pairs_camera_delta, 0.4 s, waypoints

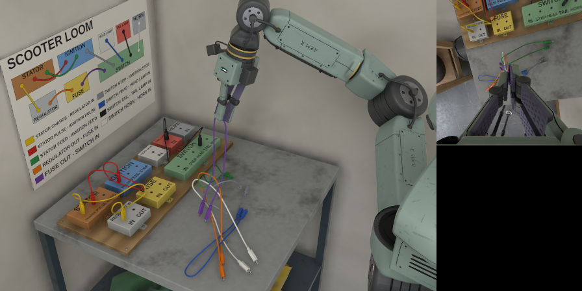R 9 -75 1180, -25 80 54, 65 -28 71, 2. Base. Camera 892, -1 -83 -56

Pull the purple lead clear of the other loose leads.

position x=+4 y=-46 z=-60 rotation rx=-0.1 ry=-2.3 rz=+3.4 grip=-2
